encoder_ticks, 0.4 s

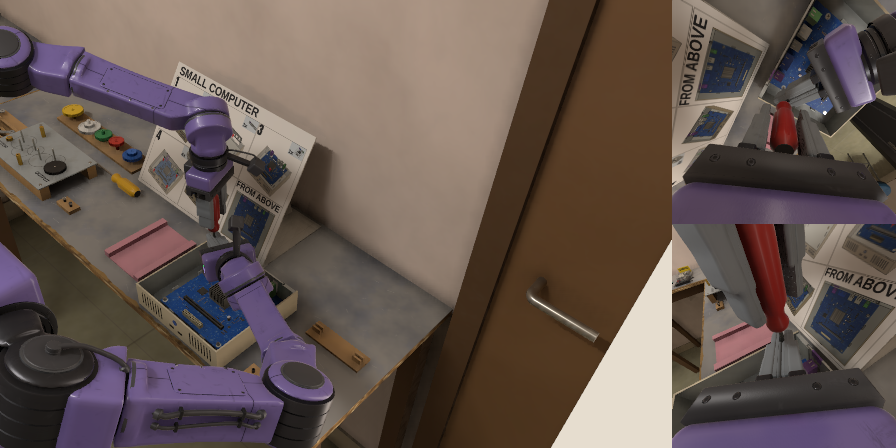R joints 66 38 85 96 138 4 -73, 544 44 89, 39 86 -32, 91 -41 0, 4. L joints 107 17 66 81 83 90 -38, 544 45 158, 0 0 -100, -93 -36 0, 38. Torso joints 755. Base. Camera -56 -701 974, 60 45 -66, 65 -75 8
2796,2484,3011,3146,3618,2089,1218,4,3264,2243,2804,2964,2998,3067,1613,38,755,0,0,2048

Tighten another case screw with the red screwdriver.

2796,2484,3011,3147,3618,2089,1219,7,3260,2243,2809,2960,2992,3076,2325,38,754,0,0,2048
